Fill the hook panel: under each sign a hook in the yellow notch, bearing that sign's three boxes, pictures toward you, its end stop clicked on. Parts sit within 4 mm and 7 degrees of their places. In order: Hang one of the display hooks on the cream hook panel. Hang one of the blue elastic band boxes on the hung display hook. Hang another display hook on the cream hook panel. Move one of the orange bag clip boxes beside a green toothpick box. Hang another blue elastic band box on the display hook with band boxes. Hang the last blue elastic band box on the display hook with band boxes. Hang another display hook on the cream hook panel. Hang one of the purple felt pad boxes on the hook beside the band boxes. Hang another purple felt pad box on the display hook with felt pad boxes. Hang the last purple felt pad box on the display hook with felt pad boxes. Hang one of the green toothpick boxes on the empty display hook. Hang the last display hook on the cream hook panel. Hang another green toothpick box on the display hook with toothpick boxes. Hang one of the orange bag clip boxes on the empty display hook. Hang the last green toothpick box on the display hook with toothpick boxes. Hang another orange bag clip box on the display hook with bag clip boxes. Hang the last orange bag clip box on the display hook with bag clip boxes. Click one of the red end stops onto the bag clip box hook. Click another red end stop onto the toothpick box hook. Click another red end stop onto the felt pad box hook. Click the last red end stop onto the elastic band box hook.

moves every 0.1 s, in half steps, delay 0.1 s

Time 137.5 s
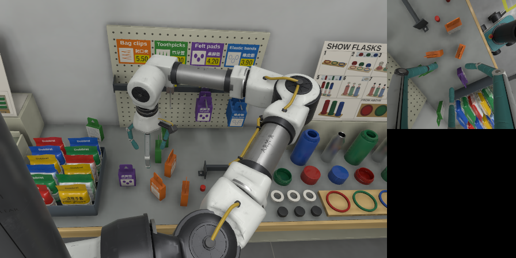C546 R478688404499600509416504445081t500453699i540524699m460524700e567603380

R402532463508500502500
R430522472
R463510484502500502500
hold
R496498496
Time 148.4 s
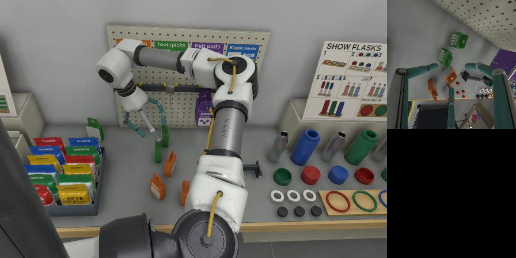C546 R484690431541591503591460496080t500453700i540524699m459523700e533603394

hold
hold
hold
hold
R498518496500500502500
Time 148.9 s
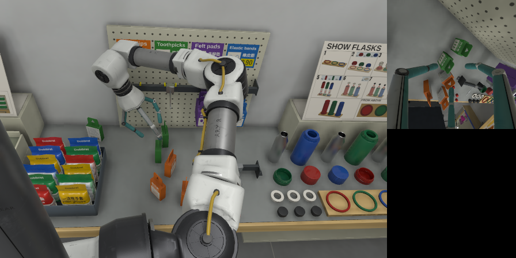C546 R482692434542590503590457507080t500453700i540524699m459523700e529605395

R498542496500498502500
R498568496
R496580496500496500500
R496586496
R498584496
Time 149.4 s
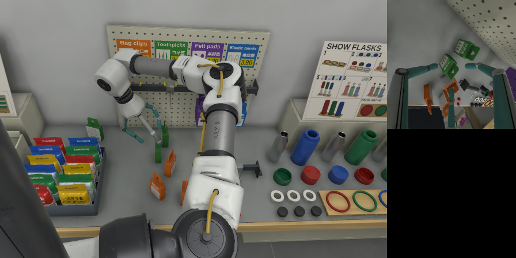C546 R482702434542591504590458508080t500453700i540524699m459523700e529609396

R500568498
R500550498
R498526498
R498512496
hold
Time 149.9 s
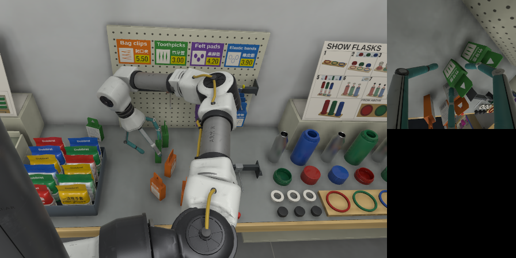C546 R482716434542591504590458509080t500453700i540524699m459523700e527617397

hold
hold
Ri495497500m507496499
hold
Ri495497500m506497500
Ri495497500m505498500
